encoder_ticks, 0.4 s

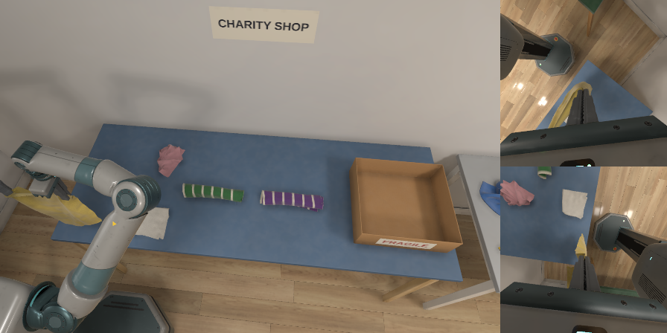R joints 135 34 -97 117 132 -83 -10, 424 -92 1274, 0 14 -99, -100 -1 0, 2. L joints 128 35 -88 117 128 -96 40, 423 128 1274, 0 0 -100, 70 71 0, 2. Torso joints 734. Base. Camera 3 -807 2245, 53 7 -85, 10 -99 -2
3582,2440,939,3377,3553,1109,1930,2,3506,2444,1042,3378,3509,956,2505,2,734,0,0,2048

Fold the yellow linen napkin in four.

3580,2442,939,3377,3552,1110,1928,0,3506,2443,1041,3378,3509,952,2504,3,734,0,0,2048
